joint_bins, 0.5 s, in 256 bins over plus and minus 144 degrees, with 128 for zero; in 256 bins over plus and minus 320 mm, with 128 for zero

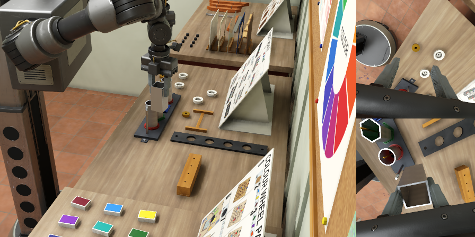R joints 120 17 -110 120 -67 19 -57, 436 -117 197, 0 -1 -100, 93 -36 0, 43. L joints 133 59 -130 133 -75 14 81, 381 389 182, 0 0 -100, 97 23 0, 60. Torso joints 718. Base. Camera 600 -1370 860, -7 85 -52, 100 9 2

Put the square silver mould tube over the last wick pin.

130 112 132 115 129 134 127 76 128 128 128 128 128 128 128 140 128 128 128 128
